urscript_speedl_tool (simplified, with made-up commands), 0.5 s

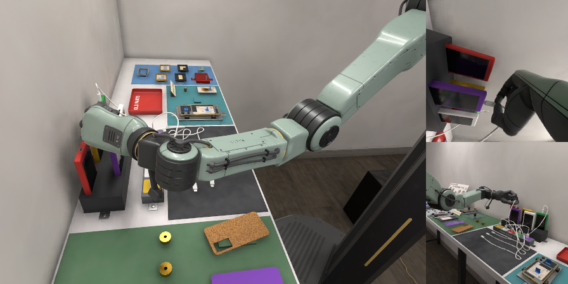R -214 338 490, -26 26 93, -94 -27 -18, 0, tips 20 47 129, 25 62 131, 8 54 76, -14 52 67. Base. Camera 532, 5 61 79, 100 -9 0

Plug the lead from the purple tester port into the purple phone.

speedl(in_tool([0.007, -0.002, 0.002, 0.00, 0.00, 0.00]), a=5)
rq_move(255)
set_thumb([0.000, 0.000, 0.000])
set_index([0.000, 0.000, 0.000])
set_middle([0.000, 0.000, 0.000])
set_ring([0.000, 0.000, 0.000])
set_base([0.000, 0.000, 0.000])
